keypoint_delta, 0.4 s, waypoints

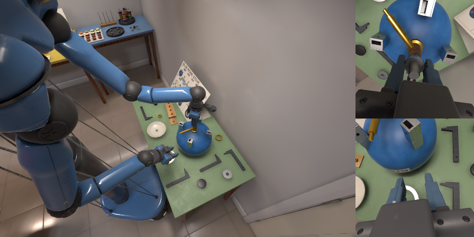R -57 862 400, 54 70 46, 61 5 -79, 36. L 69 777 549, -1 100 0, 37 1 93, 35. Base. Camera 1046, -3 80 59, 100 4 0

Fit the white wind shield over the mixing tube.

R500500500 L499500500519500473484501530 B500500500
